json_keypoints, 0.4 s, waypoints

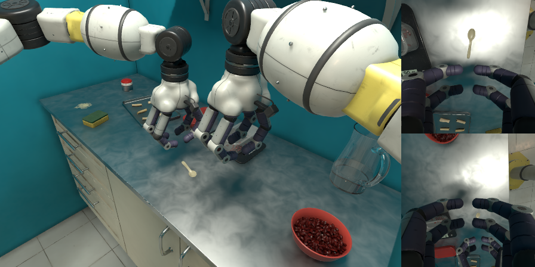R 690 -78 163, 1 1 -100, -97 25 -1, 20, tips 29 -23 211, 29 23 210, -29 23 210, -29 -23 210. L 702 164 74, 0 1 -100, -98 19 0, 25, tips 29 26 211, 29 -25 210, -29 -25 210, -29 25 210. Camera 223 -358 577, 63 54 -55, 66 -75 3
{"right": {"points": [688.2, -79.4, 283.2, 709.5, -83.1, 163.5, 670.5, -72.8, 163.0], "thumb": [29.5, -23.3, 210.5], "index": [29.5, 22.7, 210.3], "middle": [-29.5, 22.6, 210.5], "ring": [-29.5, -22.6, 210.5]}, "left": {"points": [702.3, 162.9, 193.9, 679.9, 168.1, 74.0, 724.3, 159.2, 73.8], "thumb": [29.5, 25.6, 210.6], "index": [29.5, -25.3, 210.2], "middle": [-29.5, -25.2, 210.3], "ring": [-29.5, 25.2, 210.3]}}

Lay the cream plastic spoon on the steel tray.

{"right": {"points": [689.5, -100.3, 290.4, 709.3, -105.2, 170.4, 670.3, -94.9, 170.3], "thumb": [29.5, -23.4, 210.4], "middle": [-29.5, 22.2, 210.4], "ring": [-29.5, -22.5, 210.4]}, "left": {"points": [700.9, 140.5, 152.2, 680.2, 148.0, 32.1, 723.1, 133.3, 32.4], "thumb": [29.5, 25.4, 210.9], "index": [29.5, -25.3, 210.3], "middle": [-29.5, -26.3, 210.4], "ring": [-29.5, 26.2, 210.4]}}
